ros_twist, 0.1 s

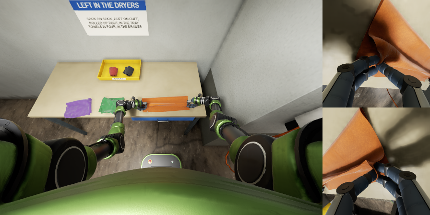R 593 -243 854, 17 45 -88, -32 -82 -48, 0, tips 0 -2 145, 12 5 147, -12 2 147. L 572 145 854, 22 -43 -88, 40 -78 48, 0, tips 0 9 145, 12 -3 146, -12 -3 146. Base. Head 0 63. Camera 98 0 1784, 45 0 -89, 0 -100 0

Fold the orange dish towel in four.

right_twist: {linear: {x: 0.014, y: 0.002, z: 0.012}, angular: {x: 0.00, y: -0.04, z: -0.09}}
right_gripper: {position: 0.000}
right_thumb: {thumb_x: 0.000, thumb_y: 0.000, thumb_z: 0.000}
right_index: {index_x: 0.000, index_y: 0.000, index_z: 0.000}
right_middle: {middle_x: 0.000, middle_y: 0.000, middle_z: 0.000}
left_twist: {linear: {x: 0.011, y: 0.003, z: 0.016}, angular: {x: -0.04, y: -0.04, z: 0.09}}
left_gripper: {position: 0.000}
left_thumb: {thumb_x: 0.000, thumb_y: 0.000, thumb_z: 0.000}
left_index: {index_x: 0.000, index_y: 0.000, index_z: 0.000}
left_middle: {middle_x: 0.000, middle_y: 0.000, middle_z: 0.000}
cmd_vel: {linear: {x: 0.000, y: 0.000}, angular: {z: 0.00}}
head: {pan: 0.00, tilt: 0.00}
